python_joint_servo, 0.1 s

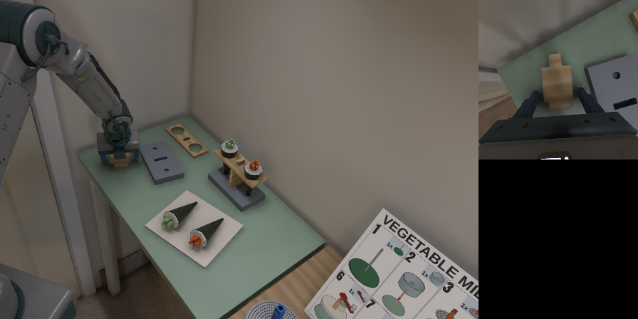R joints -5 45 -7 106 47 20 105, 617 27 15, 27 16 -95, 53 -85 0, 78. Torso joints 517. Base. Camera -149 -454 820, 75 12 -66, 27 -95 13
arm.servo_j([-0.080, 0.777, -0.126, 1.853, 0.824, 0.345, 1.828])
arm.gripper.move(0.078)
torso.move(0.517)
base.move(0.000, 0.000, 0.000)

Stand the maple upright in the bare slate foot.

arm.gripper.move(0.048)
